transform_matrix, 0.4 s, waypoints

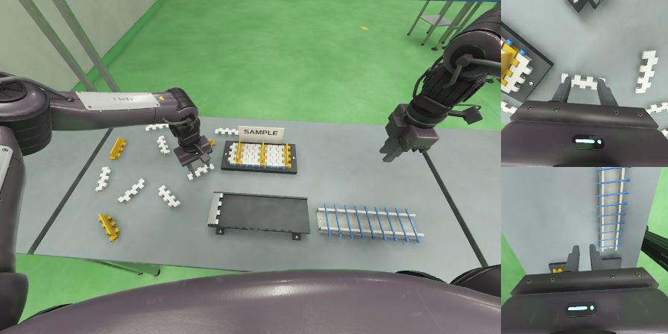R 424 -401 245, -1 0 -100, -99 17 1, 19. L 553 143 60, -1 0 -100, -50 87 0, 49. Base. Camera 128 -8 664, 56 -5 -83, -8 -100 0
right matrix: -0.170 -0.985 -0.006 0.424 -0.985 0.170 -0.002 -0.401 0.003 0.006 -1.000 0.245; gripper: 0.019
left matrix: -0.868 -0.496 -0.008 0.553 -0.496 0.868 -0.002 0.143 0.008 0.002 -1.000 0.060; gripper: 0.049
base: 0.000 0.000 0.000

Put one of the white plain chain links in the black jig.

right matrix: -0.172 -0.985 -0.005 0.422 -0.985 0.172 -0.004 -0.400 0.004 0.005 -1.000 0.247
left matrix: -0.891 -0.454 0.000 0.557 -0.454 0.891 -0.003 0.145 0.001 -0.003 -1.000 0.015
